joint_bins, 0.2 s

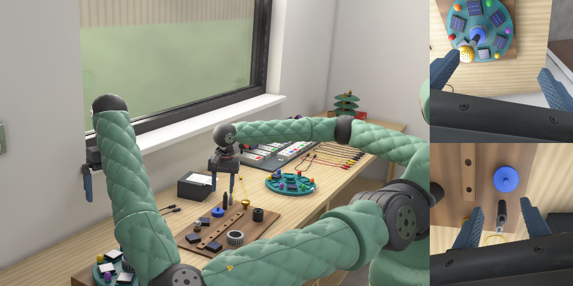R joints 90 10 -88 87 90 -92 123, 765 187 109, 0 0 -100, 71 70 0, 52. L joints -19 87 46 105 94 -116 14, 546 715 309, 0 0 -100, 0 100 0, 110. Torso joints 558. Base. Camera -465 1154 804, 76 -57 -31, -59 -81 4

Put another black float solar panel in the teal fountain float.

124 113 127 119 125 128 124 120 128 128 128 128 128 128 128 255 128 128 128 128
